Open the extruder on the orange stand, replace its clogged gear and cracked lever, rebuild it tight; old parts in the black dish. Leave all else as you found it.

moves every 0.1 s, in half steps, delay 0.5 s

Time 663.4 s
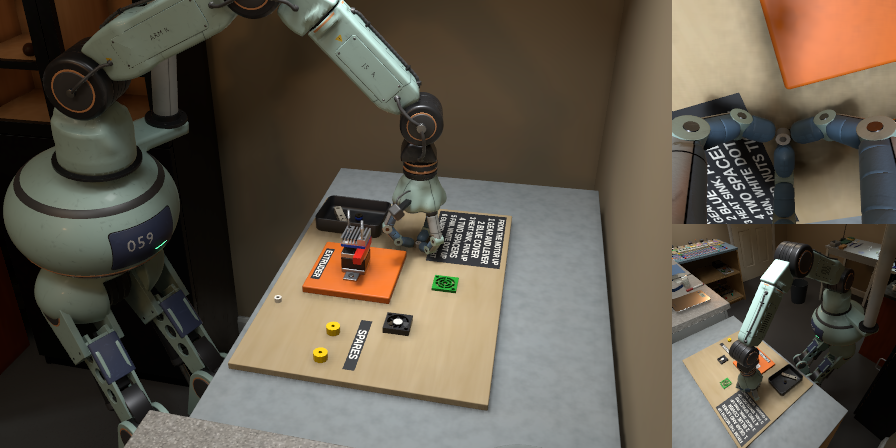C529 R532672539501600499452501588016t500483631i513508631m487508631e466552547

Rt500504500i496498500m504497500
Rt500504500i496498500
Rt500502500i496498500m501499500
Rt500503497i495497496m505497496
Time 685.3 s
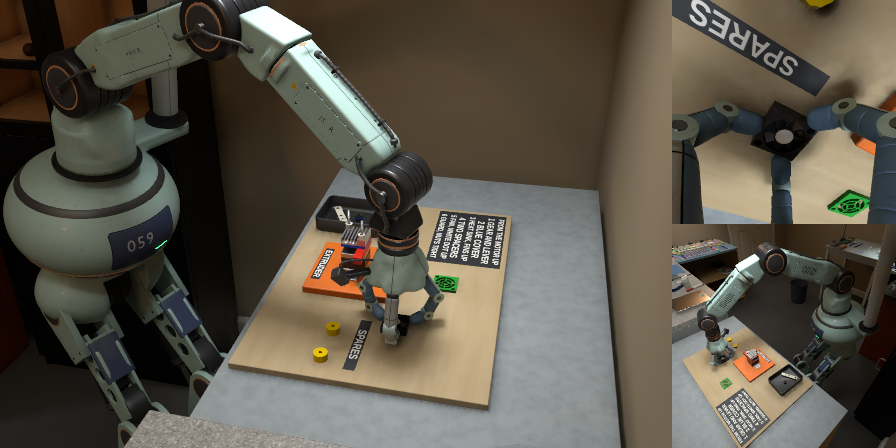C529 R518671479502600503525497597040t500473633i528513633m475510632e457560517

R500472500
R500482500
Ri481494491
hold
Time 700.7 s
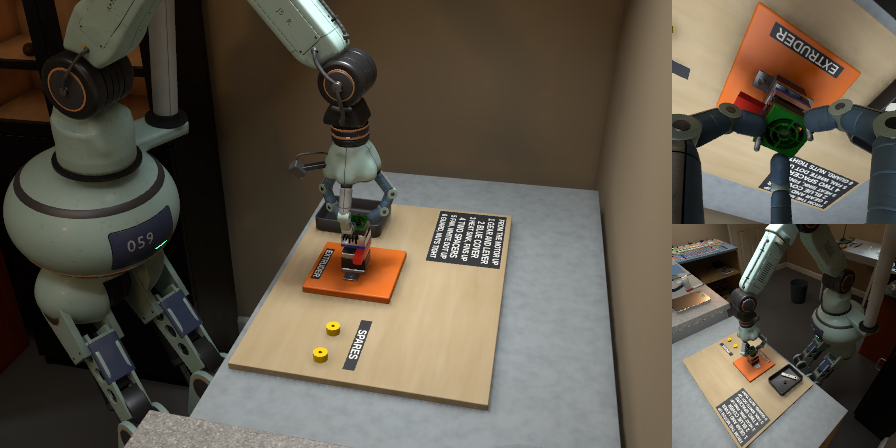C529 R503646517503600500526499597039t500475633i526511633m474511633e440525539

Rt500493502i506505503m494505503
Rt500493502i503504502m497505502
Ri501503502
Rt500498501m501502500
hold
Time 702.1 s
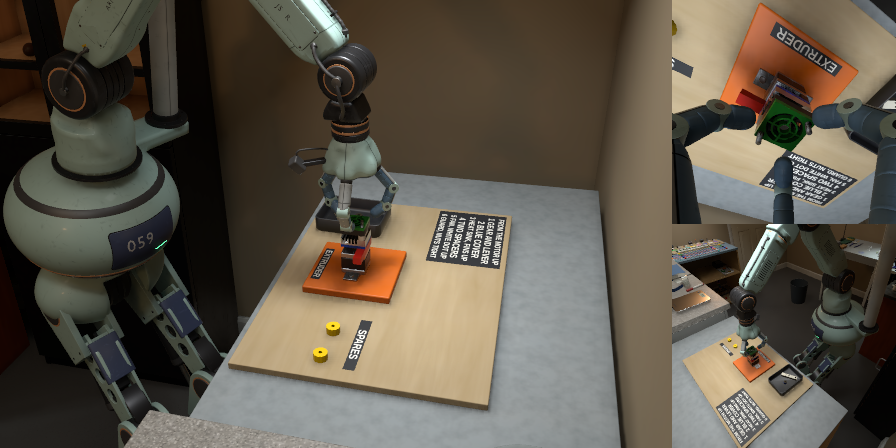C529 R503643517503600500526499597053t500466636i531517636m469517635e439524540

hold
hold
hold
Rt500498502i502501502m499501502
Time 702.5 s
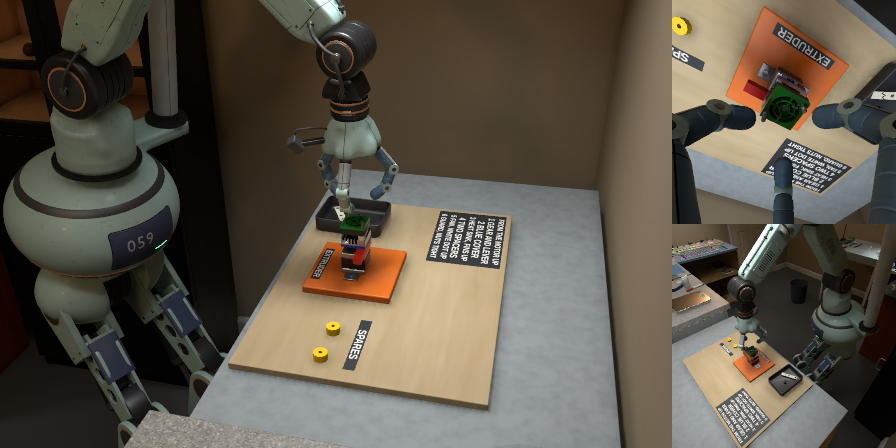C529 R503634517504600500526499597053t500466636i531517636m469517635e435521541

Rt500487508i511506508m490506508
Rt500470512i525514512m475515512
Rt500465509i531517509m470518510
Rt500470503i526515503m474516504
Rt500481498i518510498m483510498
Rm491505498
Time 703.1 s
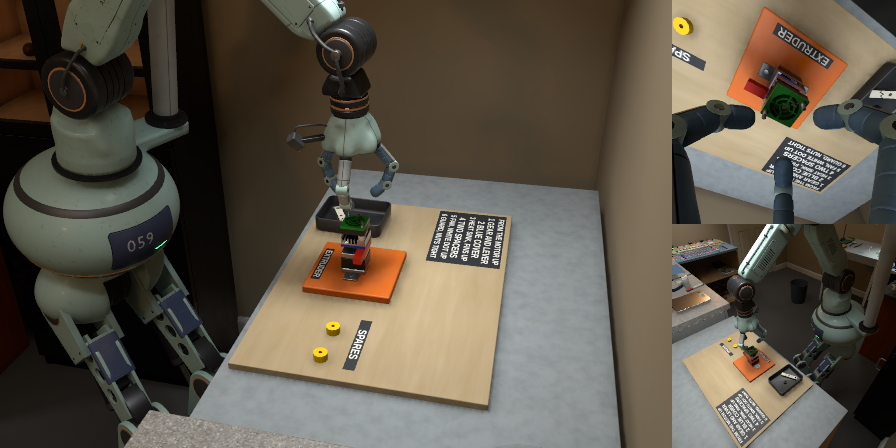C529 R503634517503600500526499597056t500464637i531518637m468518637e434520542

Rt500496499
hold
hold
R498496489t500513500i489494500m511494500
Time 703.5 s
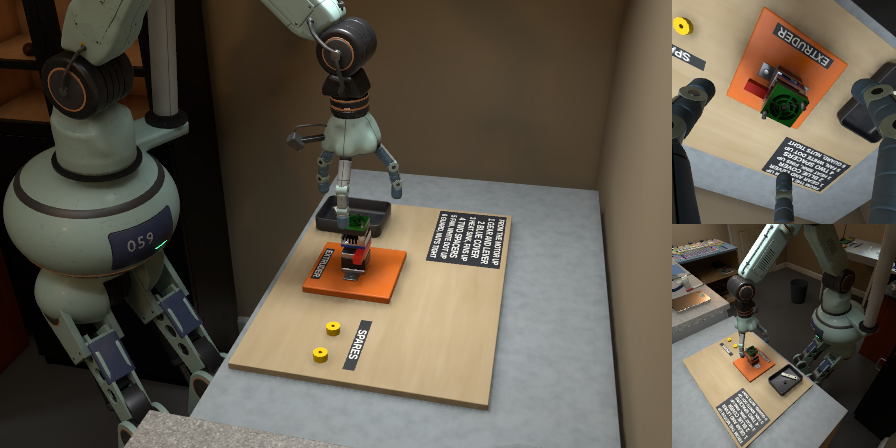C529 R503634517503600500526499597134t500424648i565537648m435538648e434520542

R495492473
R491498454t500510500i490494500m509495500
R486510437499500502500t500506500i490495500m509495500
R483522423t500505500i490494500m509494500
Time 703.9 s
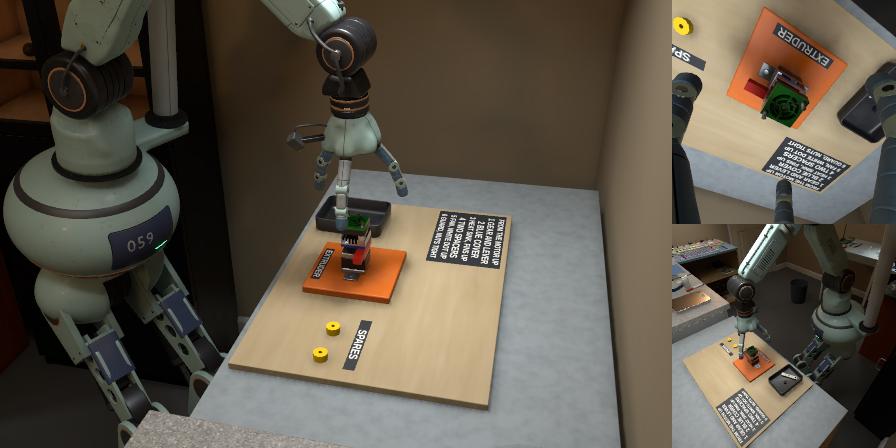C529 R503634517503600500526499597142t500418647i571541646m429541647e434520542

R481532414499502502500t500505500i490494500m509495500
R481540414t500506500i490494500m509495500
R482548420t500507500i490494500m509495500
R482558427499502502500t500508500i490494500m509494500
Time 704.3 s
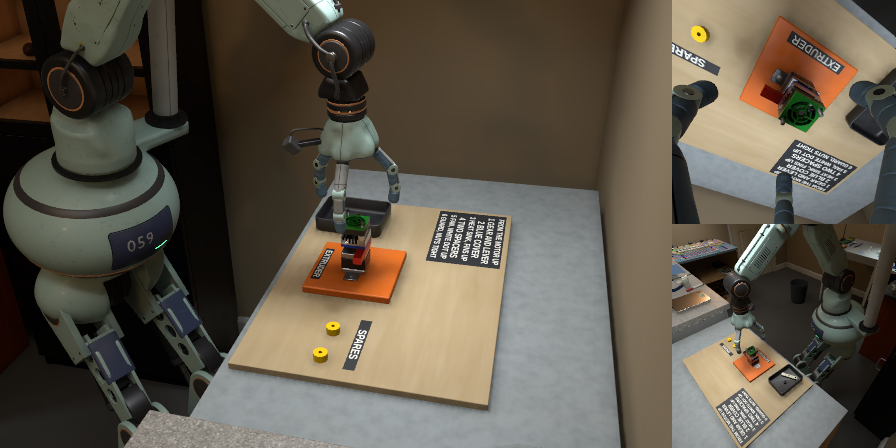C529 R501633510503600500526499597121t500431647i559534647m440535647e434521540

R484566435t500509500i490494500m510494500
R489568450t500509500i490494500m510494500
R493564467t500508500i489494500m511494500
R496550483497500501500t500509500i489494500m511494500
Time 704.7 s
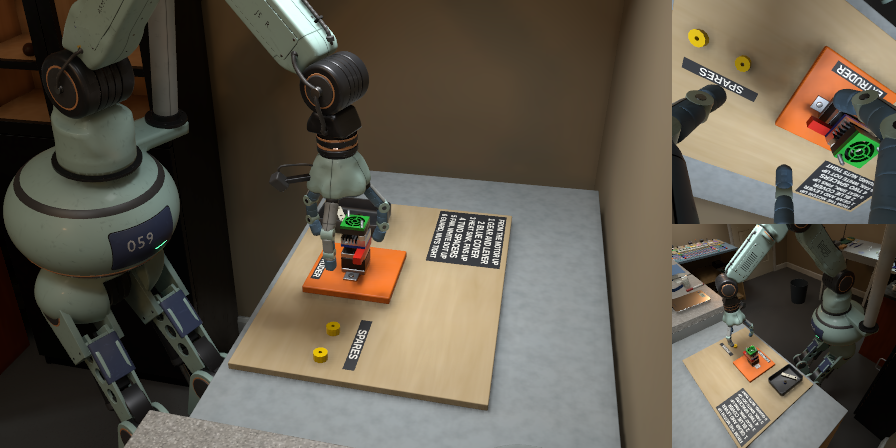C529 R497641491502600500526499596098t500439647i546527647m452528647e436526531

R497536493t500512500i489494500m511494500
R499518497t500512500i495497500m511494500
Rt500513499i495497499m506497499
Rt500514499m505497499
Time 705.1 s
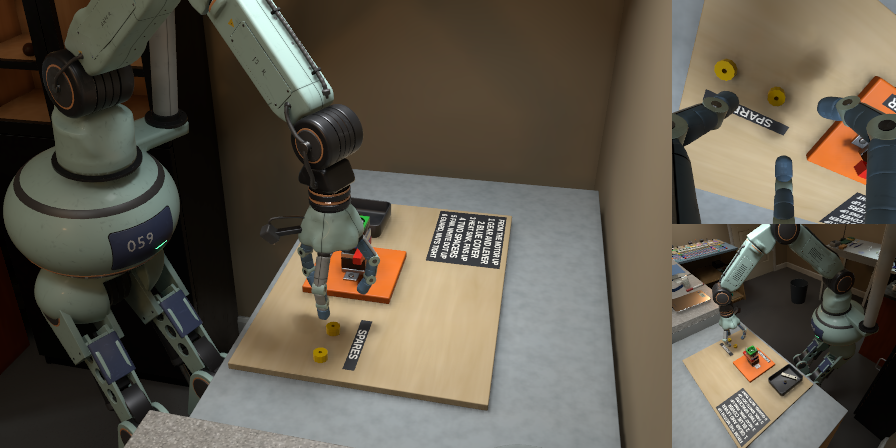C529 R494655478501600500527499596072t500450647i534520647m463521647e441536521

Rt500503499i495497499m505497499
Rt500507497i487493495m513492495
R500502500t500503499i497499499m503498499
R499510502t500510497i492495496m508495496
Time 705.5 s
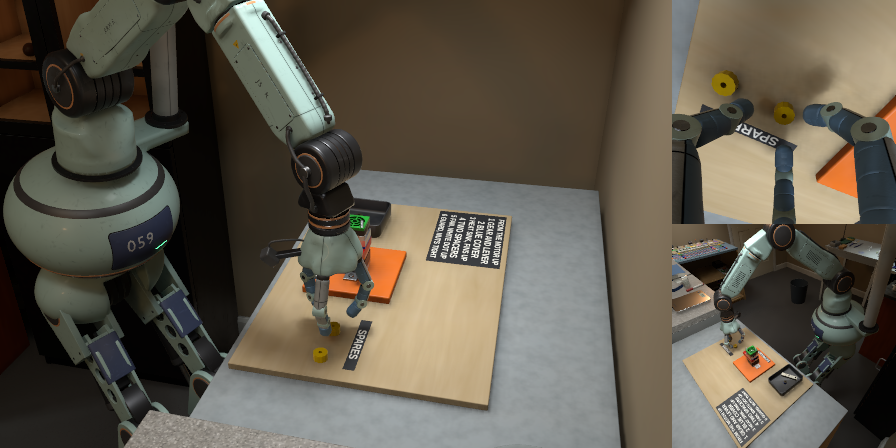C529 R493662477501600499527501596045t500464647i524514647m476514647e443540518

R499518502502502501500t500501502i506503503m493504503
R499520502t500500501i500500501m500500501
R500518500t500497502i507504503m493504503
R500516500
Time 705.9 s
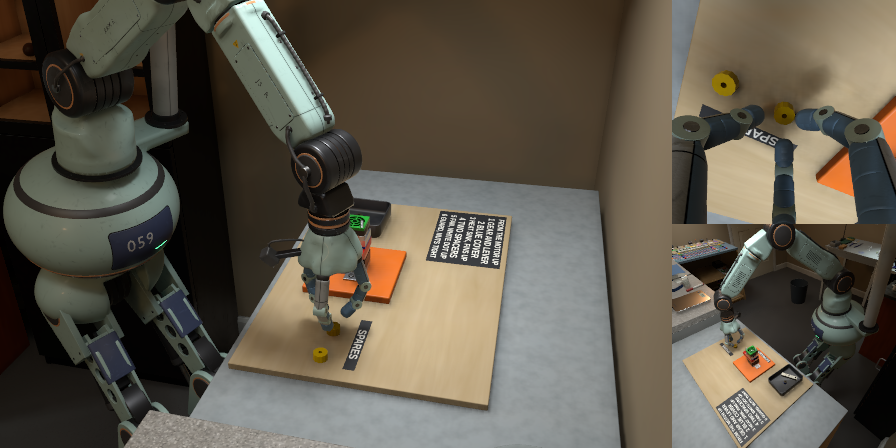C529 R493662477501600499527501596024t500474645i515509644m485508644e443540518

R500516500
hold
hold
R500500500
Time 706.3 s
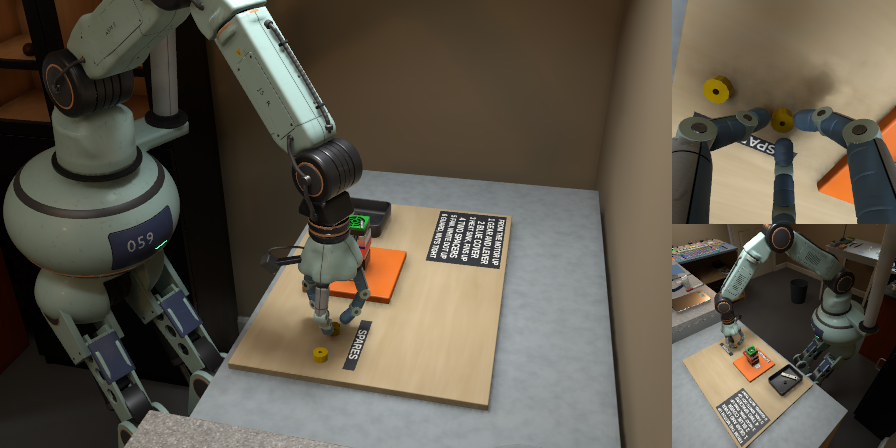C529 R493665477500600500528500596024t500477646i516509645m484509645e444542517

hold
Rt500504500i496498500m504498500
hold
Rt500504500i496498500m505497500
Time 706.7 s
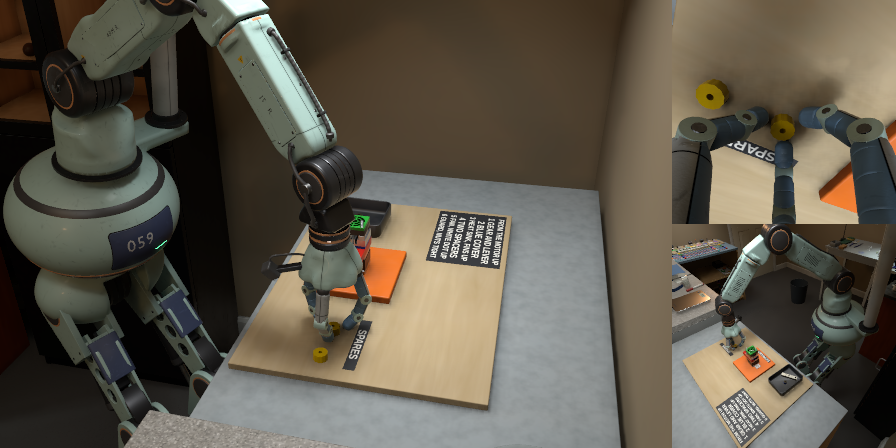C529 R493668477500600500528500596031t500476646i520512646m480512647e445544516

Rt500504500i496497500m505497500
Rt500504500i496497500m505497500
Rt500504500i496497500m505497500
Rt500501500i498499499m502499499
Rt500505498i493497497m507496496
Rt500509495i489494493m512493492
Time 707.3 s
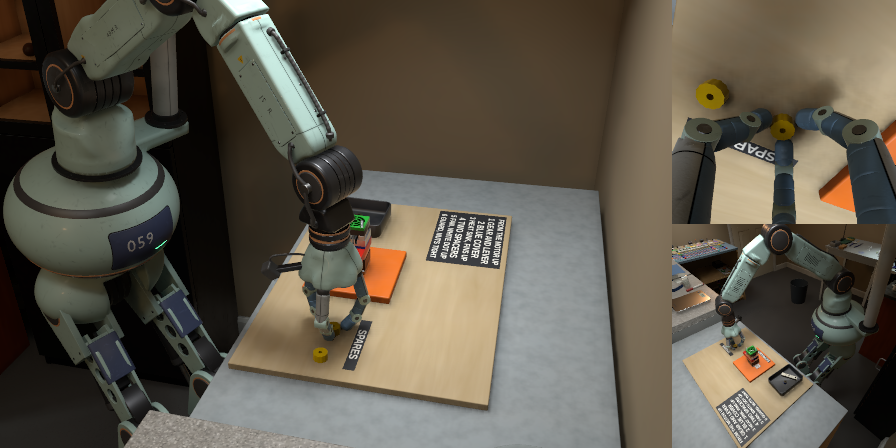C529 R493668477500600500528500596025t500479646i518510647m483510647e445544516

Rt500511494i486492492m514492491
R500498500t500510495m513492493
R500492500i487493493
R500484500
